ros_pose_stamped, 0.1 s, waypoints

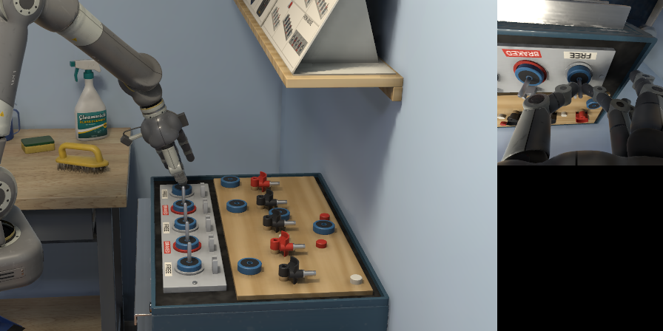R 564 153 66, 34 -4 -94, 33 94 8, 3, tips 0 -14 175, 30 95 176, 0 12 177, -30 94 176. Base. Camera -168 -1582 799, 44 83 -35, 89 -46 2
pose: {position: {x: 0.5641, y: 0.1531, z: 0.0658}, orientation: {x: 0.174, y: 0.969, z: 0.009, w: 0.176}}
gripper: {position: 0.0027}
thumb: {thumb_x: 0.0000, thumb_y: -0.0144, thumb_z: 0.1748}
index: {index_x: 0.0303, index_y: 0.0952, index_z: 0.1757}
middle: {middle_x: 0.0000, middle_y: 0.0116, middle_z: 0.1767}
ring: {ring_x: -0.0303, ring_y: 0.0943, ring_z: 0.1761}
base: {forward: 0.0000, left: 0.0000, turn_left: 0.000}

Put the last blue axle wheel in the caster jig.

pose: {position: {x: 0.5641, y: 0.1532, z: 0.0627}, orientation: {x: 0.174, y: 0.968, z: 0.010, w: 0.178}}
gripper: {position: 0.0000}
thumb: {thumb_x: 0.0000, thumb_y: -0.0119, thumb_z: 0.1743}
index: {index_x: 0.0303, index_y: 0.0954, index_z: 0.1759}
middle: {middle_x: 0.0000, middle_y: 0.0081, middle_z: 0.1757}
ring: {ring_x: -0.0303, ring_y: 0.0949, ring_z: 0.1761}
base: {forward: 0.0005, left: 0.0000, turn_left: -0.001}
